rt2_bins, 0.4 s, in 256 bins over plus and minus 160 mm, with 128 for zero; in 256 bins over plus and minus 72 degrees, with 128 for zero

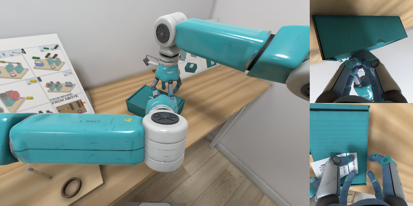R 511 -38 898, 8 -1 -100, 22 -97 3, 47, tips 0 -30 123, 30 0 123, 0 30 123, -29 0 123. L 436 -15 913, 89 -2 -46, -18 91 -37, 7, tips 0 6 123, 5 0 123, 0 -14 122, -13 0 122. Base. Head 1 43. Camera 158 1 1169, 73 1 -69, 1 -100 0

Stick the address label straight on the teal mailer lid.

0 128 128 128 128 128 128 159 128 128 128 128 128 128 128 128 128 127 128 128 128 128 128 128 128 128 255 128 128 128 128 128 128 128 124 129 124 128 129 128 128 128 128 128
